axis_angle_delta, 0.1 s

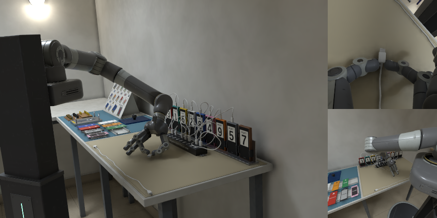R 342 -273 23, -67 -6 -74, -24 96 14, 8, tips 0 -18 158, 30 109 168, 0 14 160, -30 111 168. Base. Camera -991 -1081 537, 86 47 -19, 46 -88 -7

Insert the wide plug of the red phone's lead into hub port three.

position: 0.0 0.0 1.7; rotation: -0.25 0.96 -0.07 0.1; gripper: 0.0; thumb: 0.0 0.7 -0.5; index: 0.0 -0.8 0.5; middle: 0.0 -1.1 -0.6; ring: 0.0 -0.8 0.5
